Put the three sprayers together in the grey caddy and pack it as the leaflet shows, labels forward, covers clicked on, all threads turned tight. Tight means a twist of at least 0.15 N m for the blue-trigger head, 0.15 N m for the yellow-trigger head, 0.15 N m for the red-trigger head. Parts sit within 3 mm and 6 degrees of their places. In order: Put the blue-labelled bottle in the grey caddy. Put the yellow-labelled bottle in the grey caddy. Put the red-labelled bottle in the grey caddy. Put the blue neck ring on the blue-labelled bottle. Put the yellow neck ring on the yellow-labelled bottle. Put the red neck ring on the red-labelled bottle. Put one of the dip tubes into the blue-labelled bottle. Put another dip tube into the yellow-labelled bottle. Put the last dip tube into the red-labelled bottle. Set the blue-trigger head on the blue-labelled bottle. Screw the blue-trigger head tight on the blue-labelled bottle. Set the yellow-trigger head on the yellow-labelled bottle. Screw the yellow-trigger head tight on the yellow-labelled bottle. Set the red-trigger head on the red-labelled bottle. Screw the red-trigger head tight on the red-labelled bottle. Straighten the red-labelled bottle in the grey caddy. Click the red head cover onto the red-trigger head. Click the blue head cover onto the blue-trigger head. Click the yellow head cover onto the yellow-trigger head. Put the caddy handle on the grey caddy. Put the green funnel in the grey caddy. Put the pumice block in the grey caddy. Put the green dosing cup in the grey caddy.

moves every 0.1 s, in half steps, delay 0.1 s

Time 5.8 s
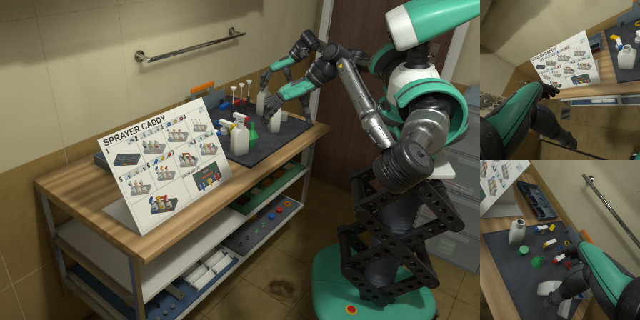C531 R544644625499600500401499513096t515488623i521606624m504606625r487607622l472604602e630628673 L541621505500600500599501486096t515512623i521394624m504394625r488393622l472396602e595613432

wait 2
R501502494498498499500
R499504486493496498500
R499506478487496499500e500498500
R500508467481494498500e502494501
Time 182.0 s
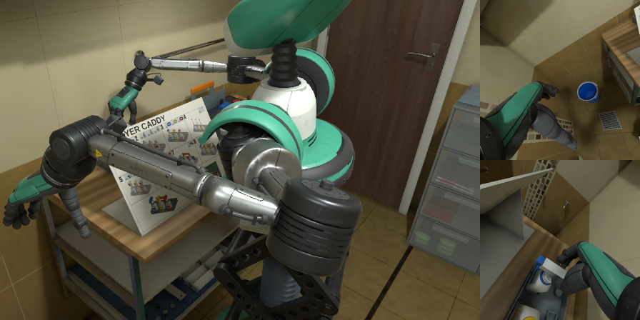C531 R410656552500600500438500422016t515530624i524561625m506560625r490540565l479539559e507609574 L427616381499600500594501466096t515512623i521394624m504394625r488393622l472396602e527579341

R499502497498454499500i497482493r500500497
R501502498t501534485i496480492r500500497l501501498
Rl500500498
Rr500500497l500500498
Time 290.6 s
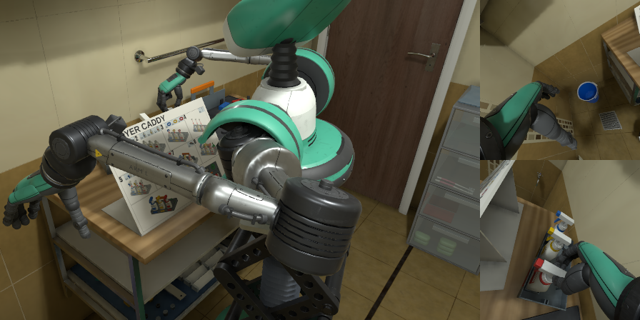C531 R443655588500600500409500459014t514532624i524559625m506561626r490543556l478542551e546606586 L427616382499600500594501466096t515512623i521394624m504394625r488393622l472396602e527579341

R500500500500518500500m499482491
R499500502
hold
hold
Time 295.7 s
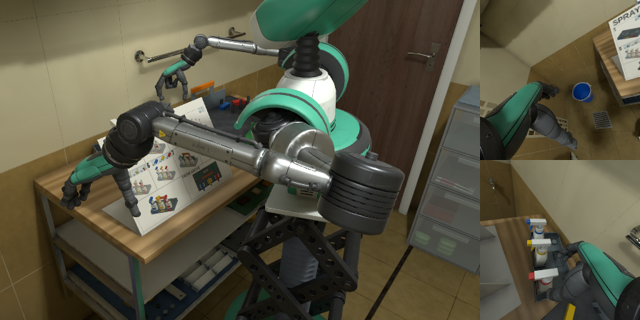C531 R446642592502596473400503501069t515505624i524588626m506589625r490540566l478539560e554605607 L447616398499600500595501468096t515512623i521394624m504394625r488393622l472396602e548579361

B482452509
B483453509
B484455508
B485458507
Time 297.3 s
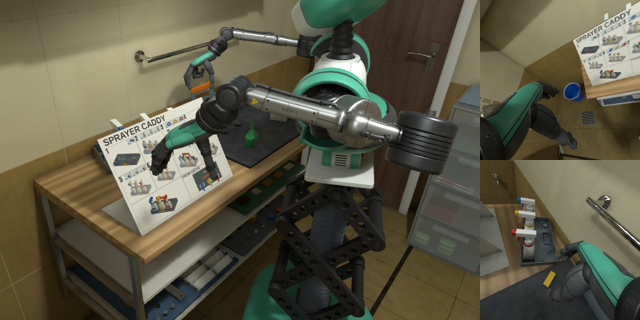C531 R467642622504596473400503496069t515505624i524588626m506589625r490540566l478539560e574605642 L478616428499600500596501474096t515512623i521394624m504394625r488393622l472396602e581579396

hold
hold
hold
hold
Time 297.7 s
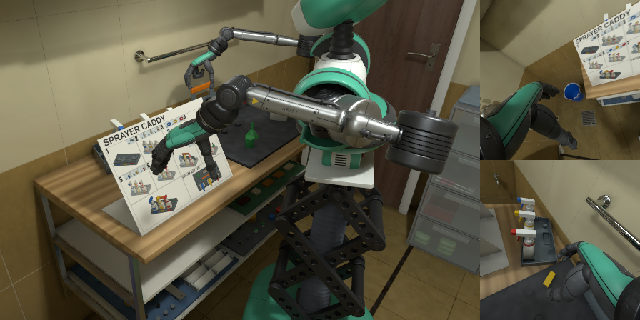C531 R467642622504596473400503496069t515505624i524588626m506589625r490540566l478539560e574605642 L478616428499600500596501474096t515512623i521394624m504394625r488393622l472396602e581579396

R494512491494512498500
R485524479488524500500
R479540465481538500500
R475548458477546502500
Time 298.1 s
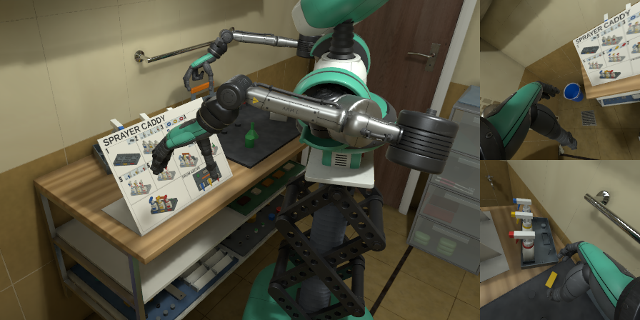C531 R466645619502595469400503504069t515505624i524588626m506589625r490540566l478539560e574605642 L478616428499600500596501474096t515512623i521394624m504394625r488393622l472396602e581579396

R472554454475552506500
R473554452474552507500
R473552452475552510500
R473554452476552511500
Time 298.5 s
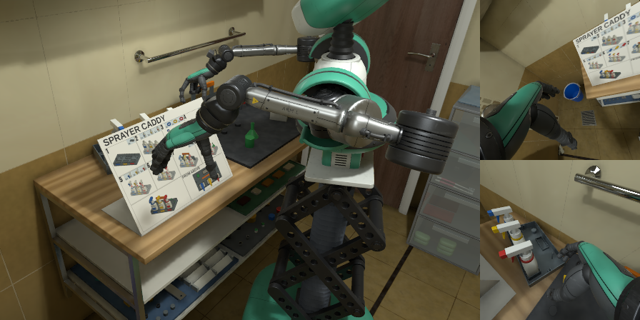C531 R460655610486588454407504537069t515505624i524588626m506589625r490540566l478539560e573609641 L478616428499600500596501474096t515512623i521394624m504394625r488393622l472396602e581579396

R475554451477554514500
R475552451479552515500
R479542458483544515500
R484532469488534511500
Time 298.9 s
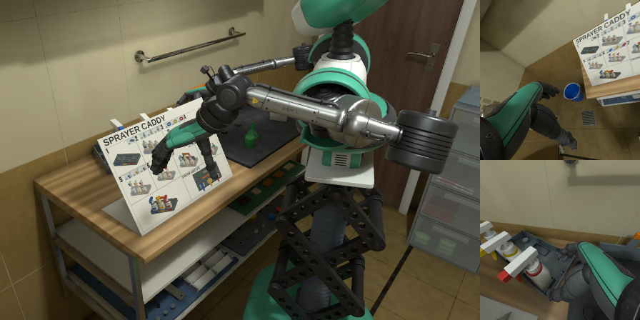C531 R453666599461577450426506567069t515505624i524588626m506589625r490540566l478539560e570618639 L478616428499600500596501474096t515512623i521394624m504394625r488393622l472396602e581579396

R489518481492522509500
R495510490497512505500
R499504497499506502500
hold
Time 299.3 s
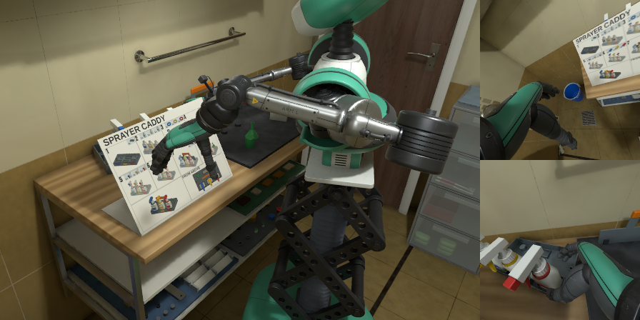C531 R450671594448571453439507579069t515505624i524588626m506589625r490540566l478539560e568625635 L478616428499600500596501474096t515512623i521394624m504394625r488393622l472396602e581579396

hold
R496508495500502500500
R494518491
R490524486500502500500e483512489
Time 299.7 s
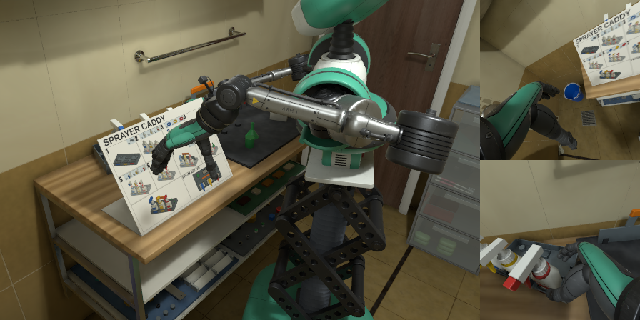C531 R450671594447571453440507579069t515505624i524588626m506589625r490540566l478539560e567626635 L478616428499600500596501474096t515512623i521394624m504394625r488393622l472396602e581579396

R486524484
R490516489
hold
hold
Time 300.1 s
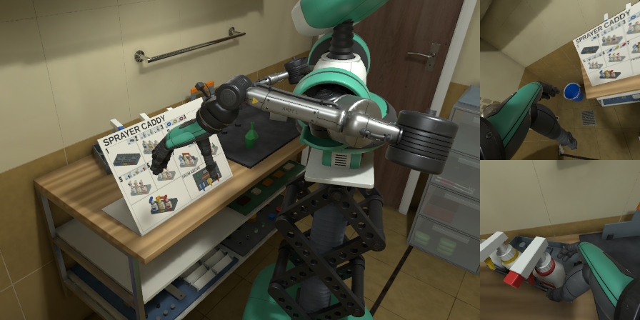C531 R448676591446571454440507580069t515505624i524588626m506589625r490540566l478539560e564628633 L478616428499600500596501474096t515512623i521394624m504394625r488393622l472396602e581579396

R500498500
R498500499t500503500i500498500m500497500
R493510493t500505500i500496500m500495500
R486518489t500505500i500496500m500495500
R484520488t500505500i500496500m500495500
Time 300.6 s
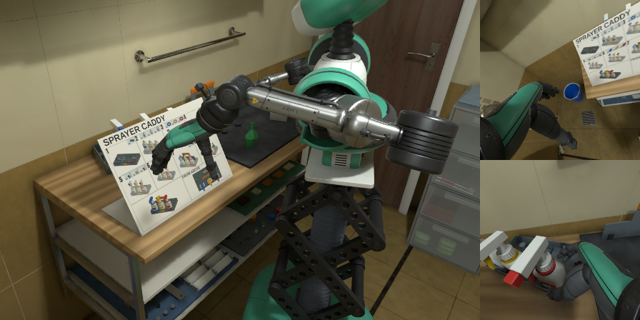C531 R447677591446571454440507580064t515507624i524587626m506586625r490540566l478539560e563629632 L478616428499600500596501474096t515512623i521394624m504394625r488393622l472396602e581579396

R488514490t500504500i500495500m500495500
R494508494t500504500i500495500m500495500
Rt500504500i500495500m500495500
Rt500504500i500495500m500495500
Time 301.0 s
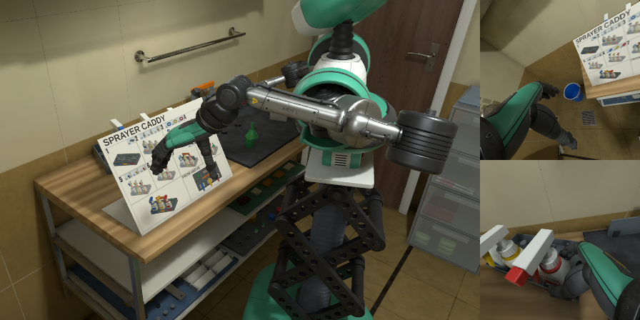C531 R445680588446571454440507580053t515513624i524581626m506580626r490540566l478539560e561631630 L478616428499600500596501474096t515512623i521394624m504394625r488393622l472396602e581579396

Rt500504500i500495500m500495500
Rt500504500i500494500m500495500
Rt500504500i500494500m500494500
Rt500499500i500497500m500500499
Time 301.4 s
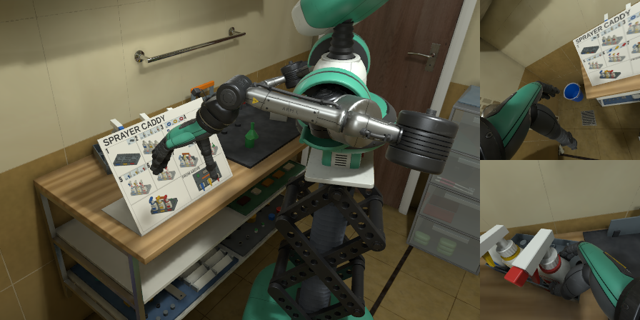C531 R445680589446571454440507580043t515517624i524575626m506575626r490540566l478539560e561631630 L478616428499600500596501474096t515512623i521394624m504394625r488393622l472396602e581579396

Rt501513498i499494499m500494498r500500499l501501499
Rt502528493i498488497m499488495r500500497l501500497
Rt503538488i498482495m499482494
Rr500500497l501500497
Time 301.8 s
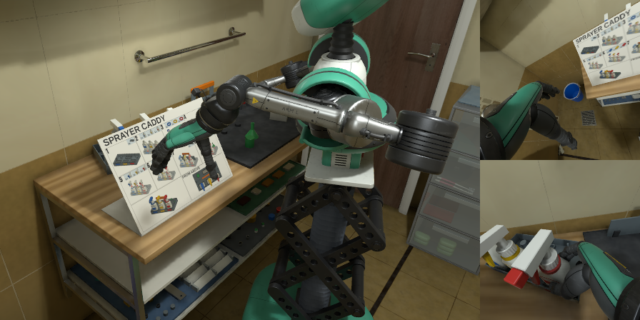C531 R445680589446571454440507580040t515519624i524573626m506573625r490540565l479539558e561631630 L478616428499600500596501474096t515512623i521394624m504394625r488393622l472396602e581579396

Rt504536488i498480495m499481494r500500497l501500497
hold
R500498500t504536488r500500497l500500498
hold
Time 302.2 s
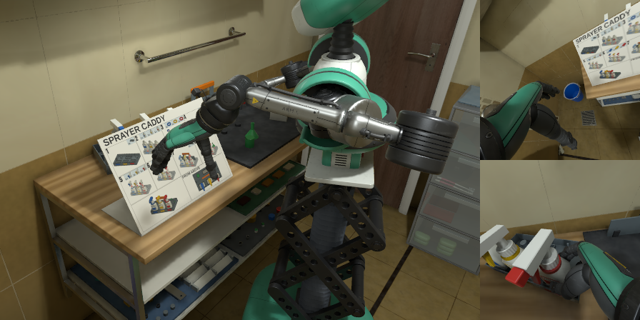C531 R445680589446571454440507580038t515519624i524572626m506573625r490540561l480539555e561631630 L478616428499600500596501474096t515512623i521394624m504394625r488393622l472396602e581579396

Rm500481493r500501497l500501498
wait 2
R500496500500498500500r499501498l500501499
R499494502500494500500
R501496503500488500500
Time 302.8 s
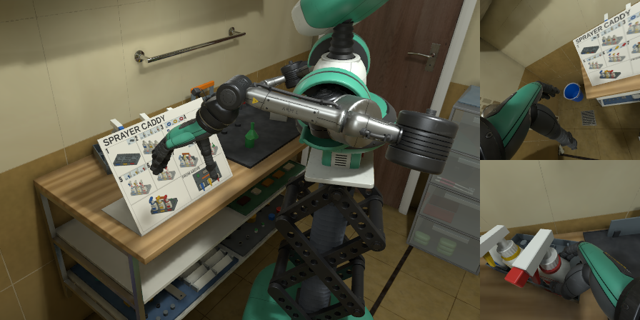C531 R445680589447571453440507579038t515519624i524572626m506573625r490541557l479540552e561631630 L478616428499600500596501474096t515512623i521394624m504394625r488393622l472396602e581579396

R502498504500486500500r500502499l500501499
R504500505500482500500
R506500506500478500500
R508500505498476499500
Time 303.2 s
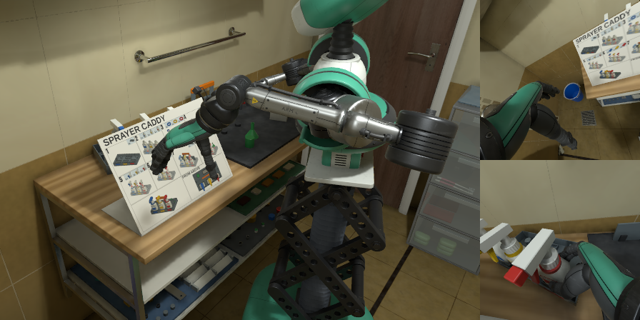C531 R445679589452571448431506572039t517519625i524572626m506572625r490543556l478542551e562629631 L478616428499600500596501474096t515512623i521394624m504394625r488393622l472396602e581579396

R508498505498476499500
R507498507498478499500t500538487m500484495
R507498507498480499500e497470512
R507498504498480499500
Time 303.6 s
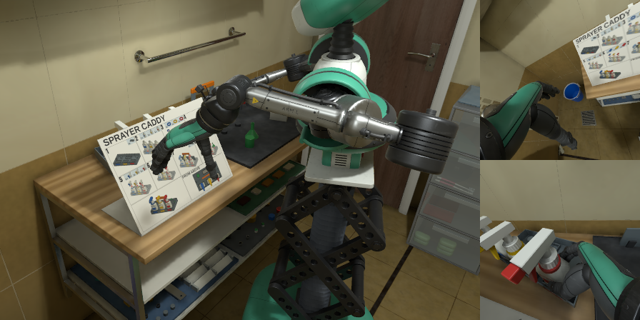C531 R447680591460571442422506562039t518518625i523572625m506571625r490543556l478542551e563625634 L478616428499600500596501474096t515512623i521394624m504394625r488393622l472396602e581579396

R506498506498480499500
R507498504498482499500t498538487m499484495
R506498506498484499500
R505498503497484498500
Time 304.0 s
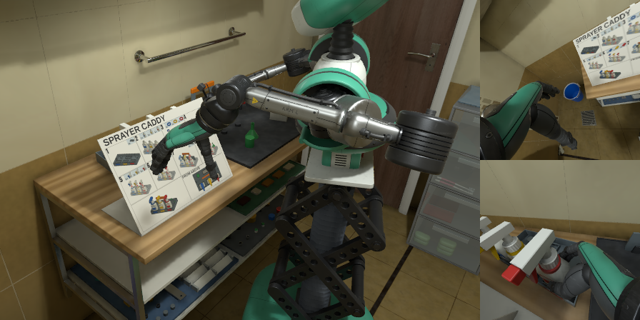C531 R448679592466571438415506553039t517518625i523572626m506571625r490543556l478542551e563620635 L478616428499600500596501474096t515512623i521394624m504394625r488393622l472396602e581579396

R505498503498486496500
R504498500499488497500
R504498498
R504498498498494499500
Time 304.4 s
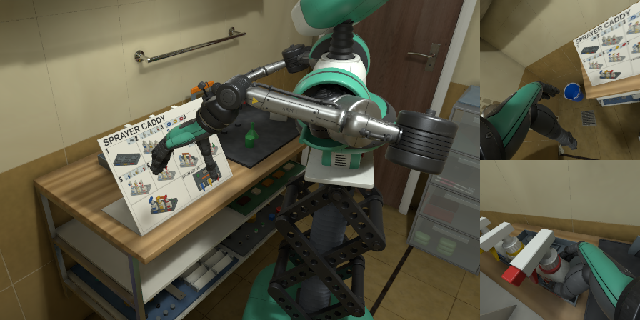C531 R448679593471571435412507546039t517518625i523572626m506571625r490543556l478542551e561617636 L478616428499600500596501474096t515512623i521394624m504394625r488393622l472396602e581579396

hold
Rt498538487i499481495
hold
hold
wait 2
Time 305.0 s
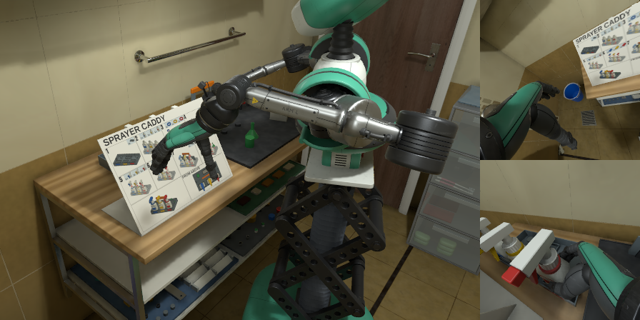C531 R448679594472571435411507546039t516518625i524572625m506571625r490543556l478542551e561617636 L478616428499600500596501474096t515512623i521394624m504394625r488393622l472396602e581579396

R504498490
R506498487
hold
hold
hold
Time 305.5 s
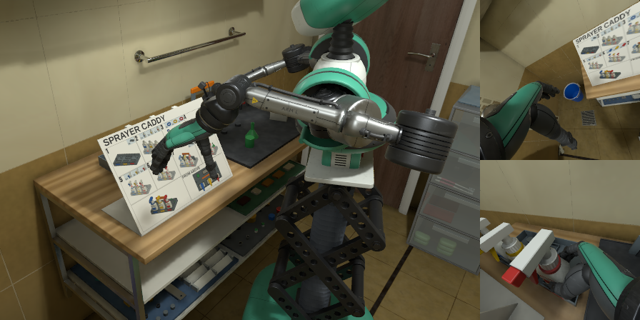C531 R449679593472571435411507546039t516518625i524572625m506571625r490543556l478542551e562617636 L478616429499600500596501474096t515512623i521394624m504394625r488393622l472396602e581579396

R503500495500504500500t498524494i499489497m500490497
R503500495500508500500t499504500i500498500m500498500
R505500496500508500500t500499500i500501500m500501500
R503500495500506500500t501499500i500501500m500501500
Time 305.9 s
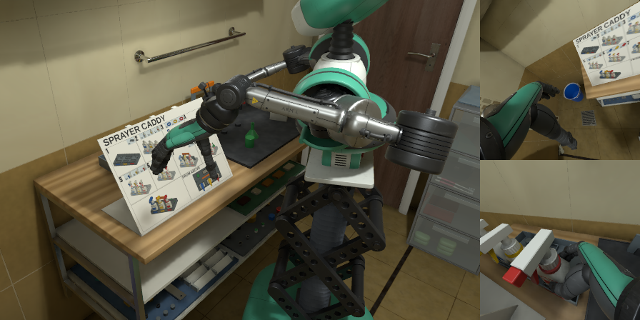C531 R449679592469571436413506549040t515518625i524572625m506572625r490543556l478542551e562618636 L478616428499600500596501474096t515512623i521394624m504394625r488393622l472396602e581579396

Rt501499500i500502500m500501500
R502498501t501498500i500503500m500502500
R505492508t500494499i500507500m500507500r500498502l500499502
R508484514t499490499i500511500m500513500r500499504l500499503
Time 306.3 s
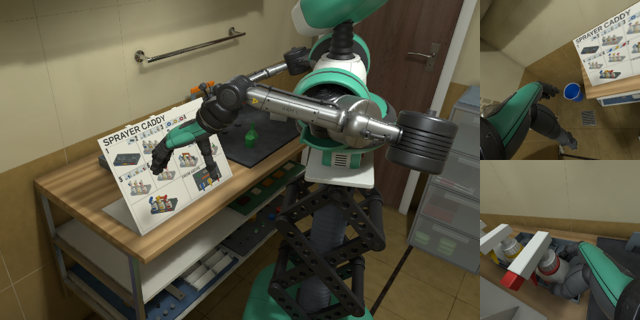C531 R449679592467571437415507552045t516515625i524575626m506574625r490543556l478542551e563619636 L478616428499600500596501474096t515512623i521394624m504394625r488393622l472396602e581579396

R510476521t499492500r500497504l501497504
R513470527t499496500m500506500r500499506l501499505
R515468529m500501500r500500504
R515468529t500501500r500500504l500500503
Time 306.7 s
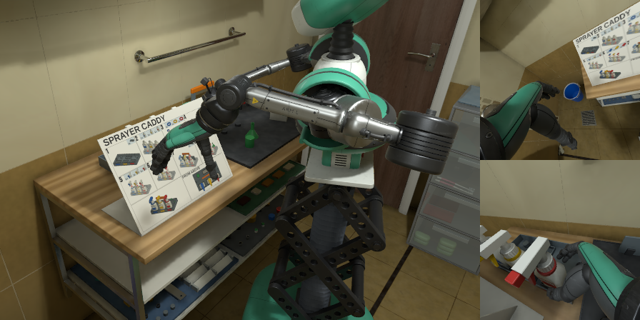C531 R451675596467571437415506552065t515506624i524585626m506587625r490540561l479539555e566616638 L478616428499600500596501474096t515512623i521394624m504394625r488393622l472396602e581579396

R513472525
R511480516r500500502l500500502
R505488508r500500502
hold
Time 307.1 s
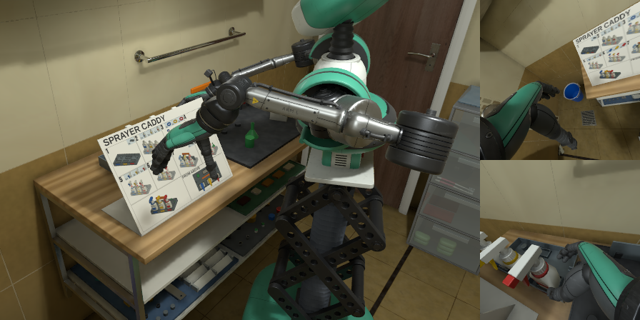C531 R454669601467571437415506552064t515507624i524586626m506587625r490540565l478539558e570612640 L478616428499600500596501474096t515512623i521394624m504394625r488393622l472396602e581579396

R500500500
hold
hold
hold
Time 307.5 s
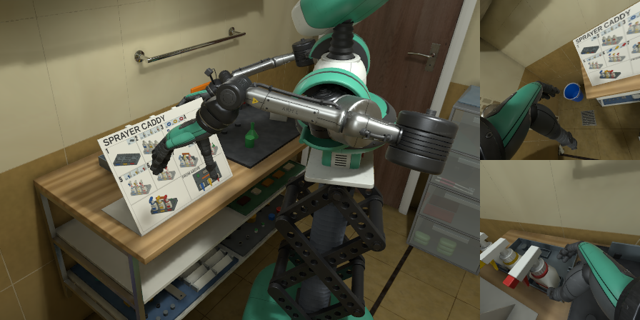C531 R454669601467571437415506551064t515507624i524586626m506587625r490540566l478539559e571612640 L478616428499600500596501474096t515512623i521394624m504394625r488393622l472396602e581579396

R499500502
R498500506
R498500506
hold
hold
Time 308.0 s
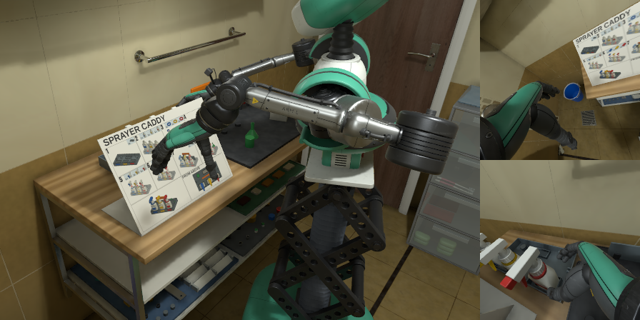C531 R454669602467571437415506551064t515507624i524586626m506587625r490540566l478539559e571612640 L478616428499600500596501474096t515512623i521394624m504394625r488393622l472396602e581579396

R510490521502502497500t500501500m500499500
R523484546506504494500t500505500i500496500m500495500
R538484571511506490500e537470512
R546490588513508487500t500505500i500495500m500495500
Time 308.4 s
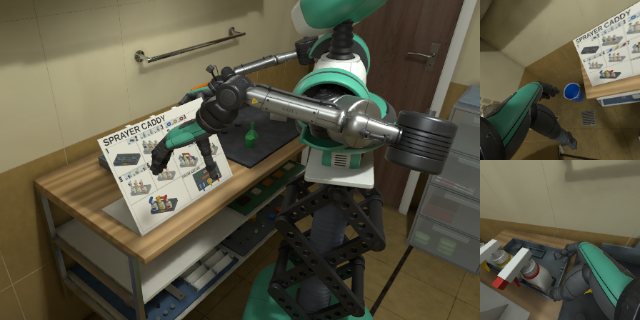C531 R457667609468573440416507553060t515510624i524584626m506584625r490540566l478539559e573610641 L478616428499600500596501474096t515512623i521394624m504394625r488393622l472396602e581579396

R549496598514510485500t500499500i499500500m500499500
R548504599514510485500t500509499i499496499m500495499r500500499l501500499
R547508601517508485500t500501500i500498500m500498500r500500499l501500500
R547510601515508484500t500507500i500496500m500496500
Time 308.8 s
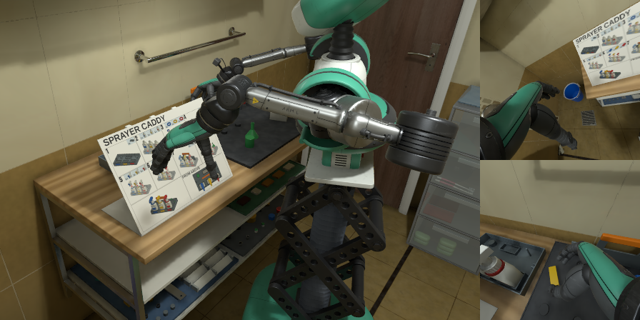C531 R467667629472582450421510560050t515515624i523580625m506579625r490540566l479539559e582605643 L478616428499600500596501474096t515512623i521394624m504394625r488393622l472396602e581579396

R546510598515510484500t500499500i501500500m500501500r500500501
R546510598515510484500t500499500
R545510600515510484500i500501500m500501500
R545510600514510483500
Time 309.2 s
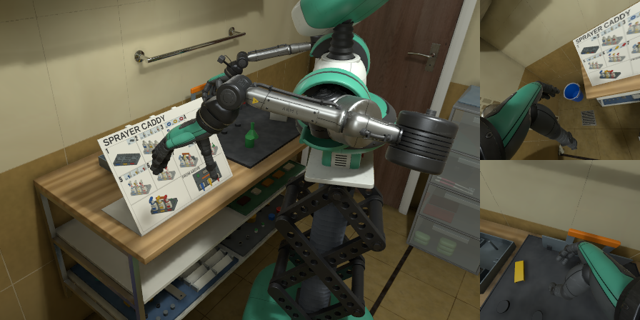C531 R477670651479590461426511567049t515515624i524579625m506579625r490540566l479539559e587603643 L478616428499600500596501474096t515512623i521394624m504394625r488393622l472396602e581579396

R545512600514508483500
R545512600514508483500
R545512600515510481500
R545512600513510480500e484498499
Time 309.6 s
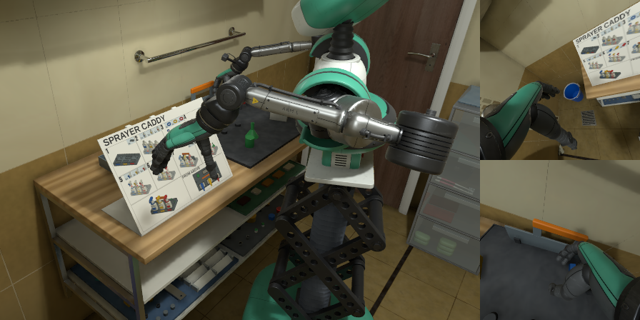C531 R487673673488595471433514573049t515515624i524579625m506579625r490540566l479539559e588603643 L478616428499600500596501474096t515512623i521394624m504394625r488393622l472396602e581579396

R545514600512508481500e477500499
R544516599512508481500e473504497
R545524597513508480500e462512497
R540528594512508481500
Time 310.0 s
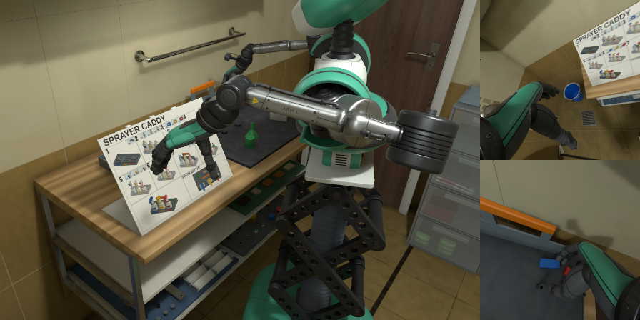C531 R497676694500598479439517578049t515515624i524579625m506579625r490540566l479539559e584604643 L478616428499600500596501474096t515512623i521394624m504394625r488393622l472396602e581578396

R532534573510508485500
R521538549508506488500
R510530525
R504518509504500498500
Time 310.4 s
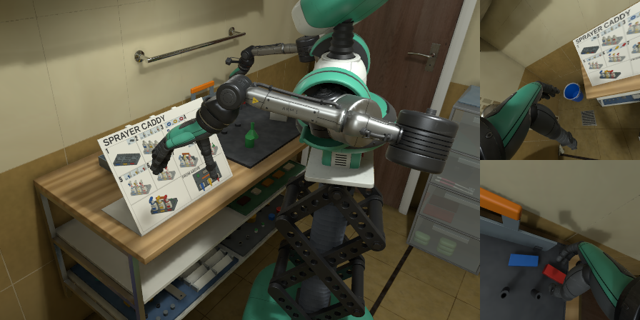C531 R503684708510598484445518581049t515515624i524579625m506579625r490540566l479539559e574608641 L478616428499600500596501474096t515512623i521394624m504394625r488393622l472396602e581579396

R500508500
hold
R500500500
hold
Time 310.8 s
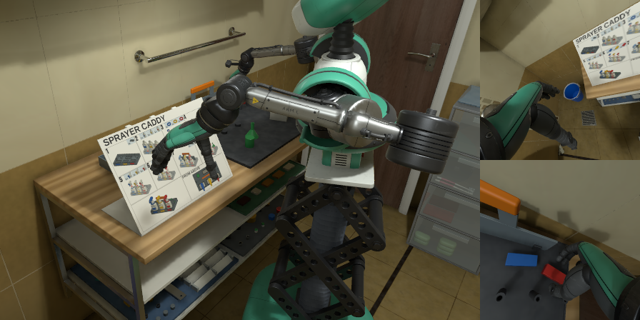C531 R503685709510598486445518582049t515515624i524579625m506579625r490540566l479539559e572609641 L478616428499600500596501474096t515512623i521394624m504394625r488393622l472396602e581579396

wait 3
Re497488501
R500500500
Re496484500
R501502498e493482500
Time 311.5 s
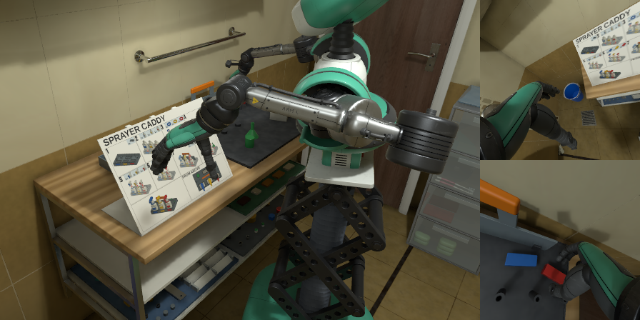C531 R503685709510598486445517582049t515515624i524579625m506579625r490540566l479539559e572608641 L478616428499600500596501474096t515512623i521394624m504394625r488393622l472396602e581579396

Re493482500
hold
Re493488500
hold
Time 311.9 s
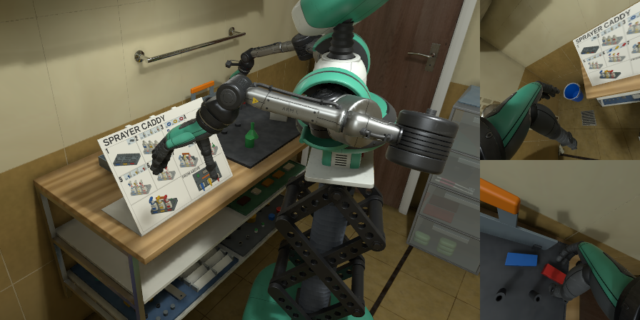C531 R503685709510598486445517582049t515515624i524579625m506579625r490540566l479539559e570605641 L478616428499600500596501474096t515512623i521394624m504394625r488393622l472396602e581579396

hold
hold
hold
R502510504t500505500i500495500m500495500
R506522506
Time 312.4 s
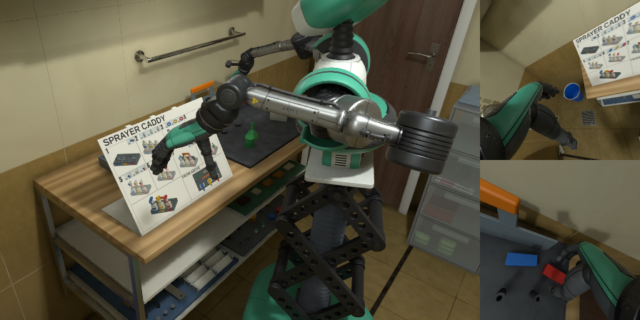C531 R503685709510598486445517582049t515515624i524579625m506579625r490540566l479539559e570603641 L478616428499600500596501474096t515512623i521394624m504394625r488393622l472396602e581579396

R506530506t500505500i500495500m500495500
R504530505t500504500i500495500m500495500
R502528501t500504500i500495500m500495500
R500522500i500495500m500495500
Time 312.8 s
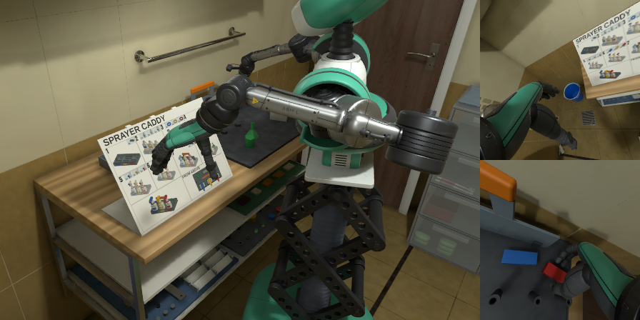C531 R504691710510598486445518582038t515520624i524573625m506573625r490540566l479539559e567607640 L478616428499600500596501474096t515512623i521394624m504394625r488393622l472396602e581579396

R500512500t500504500i500495500m500495500
Rt500504500i500495500m500495500
Rt500504500i500495500m500495500
Rt500504500i500495500m500495500
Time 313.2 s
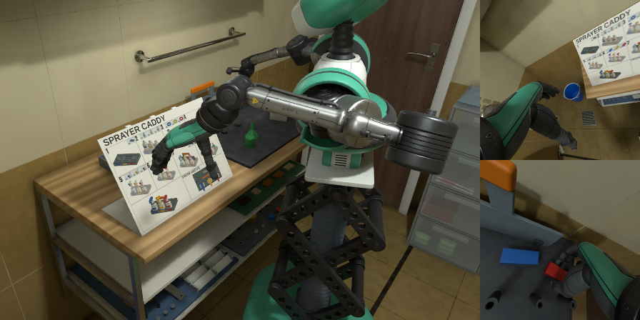C531 R504694710510598486445517582027t515524624i524567625m506566625r490540566l479539559e566609639 L478616428499600500596501474096t515512623i521394624m504394625r488393622l472396602e581579396

Rt500499500i500495500m500501500
Rt500504499i500498499m500498499r500500499
Rt501511497i499496498m500495498r500500498l500500498
R500492500t501518495i499494497m500492497r500500497
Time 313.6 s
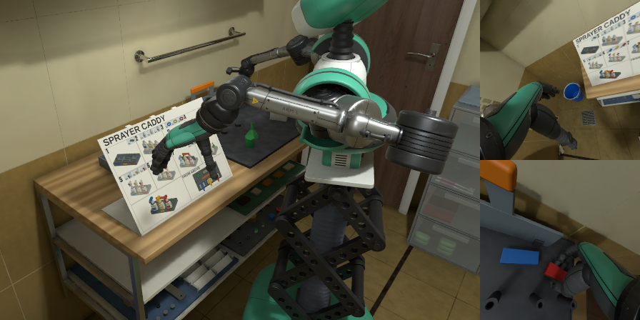C531 R504694710510598486445517582025t515524625i524564626m506565625r490540566l479539559e566609639 L478616428499600500596501474096t515512623i521394624m504394625r488393622l472396602e581579396

R499476497499500502500t501518495i499492498m500492497r500500497l500500497
R491446487499504502500r500500497
R483422470500508500500r500500497l501500498
R471418446500516500500r500500497l501501498
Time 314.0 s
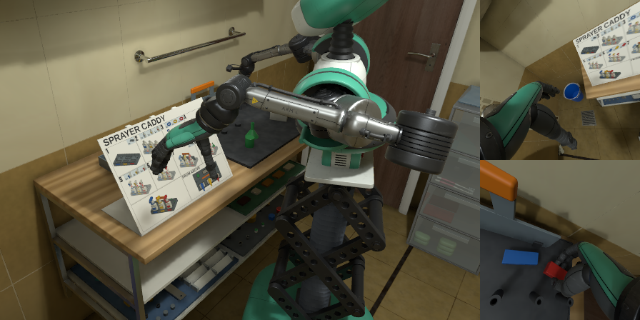C531 R503689709509598485446517582022t515527624i524564625m506564625r490540563l479540556e569605641 L478616429499600500596501474096t515512623i521394624m504394625r488393622l472396602e581579396

R464432427500522500500r500500497l500501498
R455446414500526500500
R454456409498530499500t502516496r500501497l500500498
R453462406498530499500
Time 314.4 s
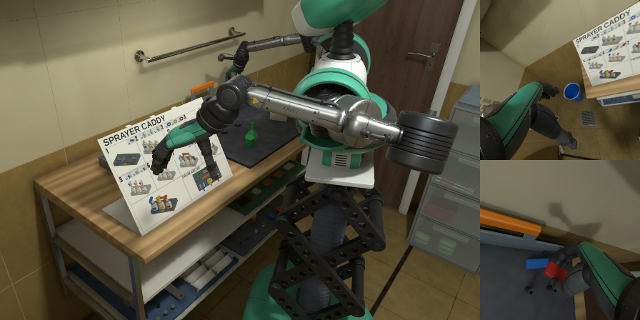C531 R496674695507599485458517589022t515527624i524564625m506564625r490540559l479540554e577597643 L478616428499600500596501474096t515512623i521394624m504394625r488393622l472396602e581579396

R454466404499530497500l500501498
R454468402501530498500
R451468402500530500500r499501499l500501499e459480490
R451470402498530499500e448474486
